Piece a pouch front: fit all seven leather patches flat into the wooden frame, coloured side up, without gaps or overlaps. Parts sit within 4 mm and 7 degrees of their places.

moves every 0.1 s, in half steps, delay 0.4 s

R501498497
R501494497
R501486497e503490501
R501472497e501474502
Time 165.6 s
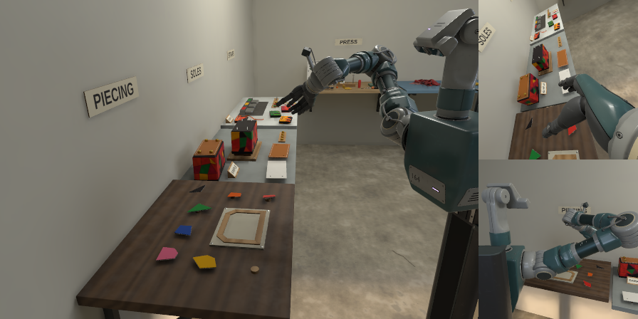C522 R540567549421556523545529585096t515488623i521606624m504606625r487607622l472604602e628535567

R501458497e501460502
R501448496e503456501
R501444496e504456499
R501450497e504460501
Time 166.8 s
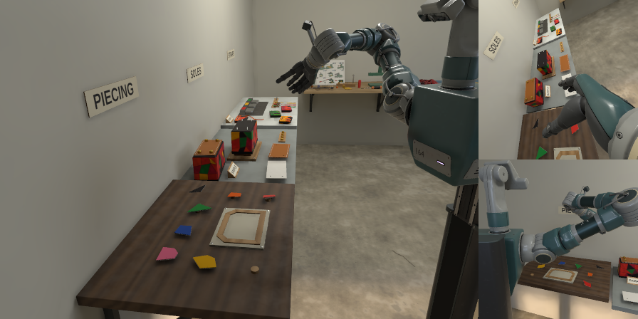C522 R540545549421556523545529585096t515488623i521606624m504606625r487607622l472604602e628514566

R501458497e501460504
R503460497e501460504
R503472497e501470504
R501486497
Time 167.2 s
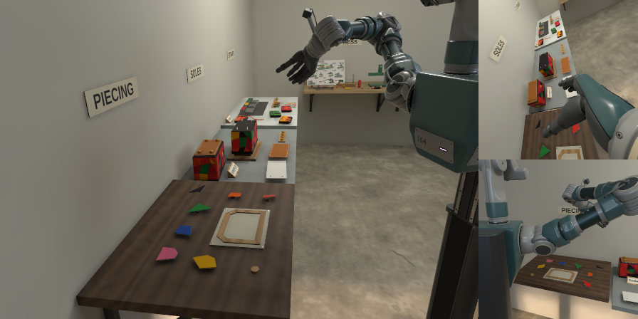C522 R540536549421556523545529585096t515488623i521606624m504606625r487607622l472604602e628505566

hold
hold
hold
hold
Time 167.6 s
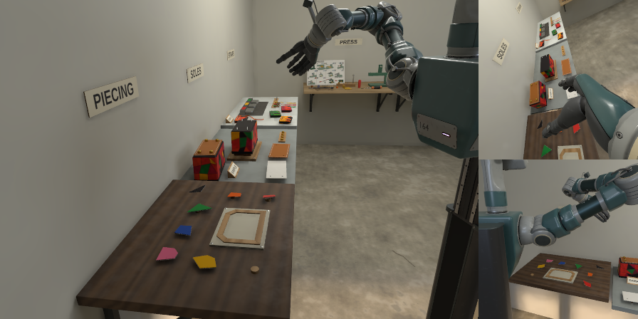C522 R540531549421556523545529585096t515488623i521606624m504606625r487607622l472604602e628499567

B502501500
B507506501
B515514503
B524523505
B533530506
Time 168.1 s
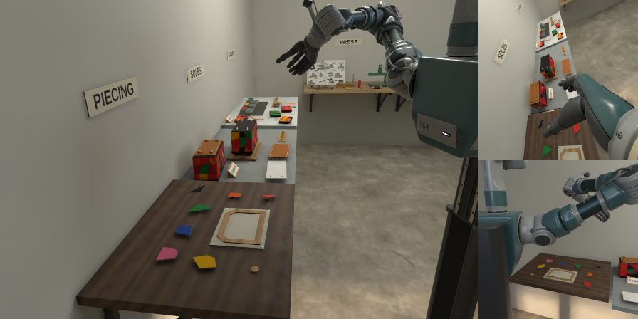C522 R540531549421556523545529585096t515488623i521606624m504606625r487607622l472604602e628499566

B540537507
B545541508
B549545509
B551547510
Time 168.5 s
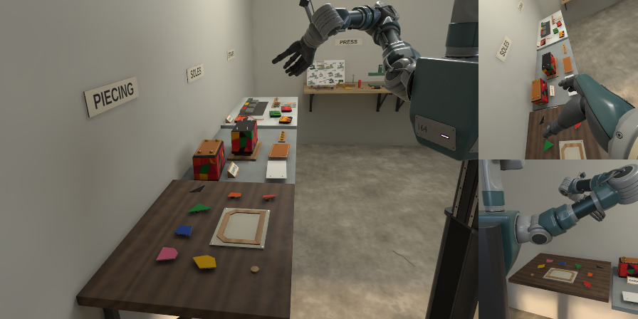C522 R532530539420556522544529585096t515488623i521606624m504606625r487607622l472604602e619498557

B552548510
B551547510
B549545509
B545542508
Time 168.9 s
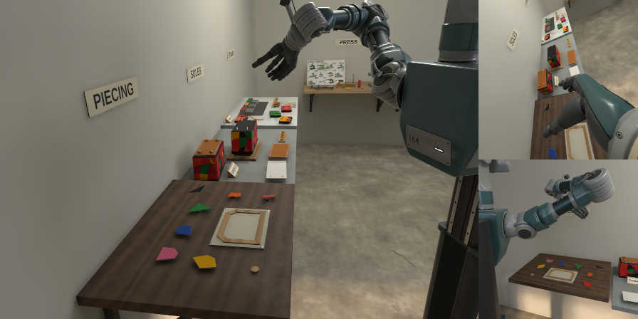C522 R514530515420556520542529586096t515488623i521606624m504606625r487607622l472604602e601499535

B539537507
B533530506
B526523505
B518516503
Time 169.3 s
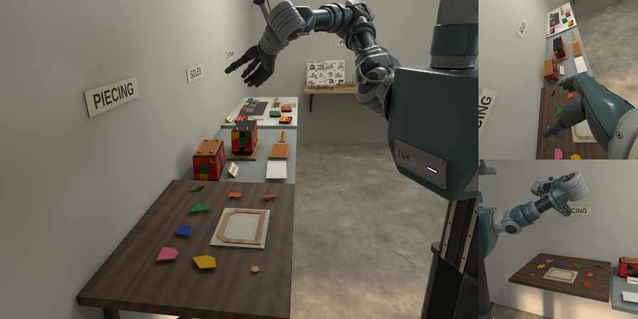C522 R495531489420557518540528587096t515488623i521606624m504606625r487607622l472604602e582499512

B509508501
hold
hold
hold
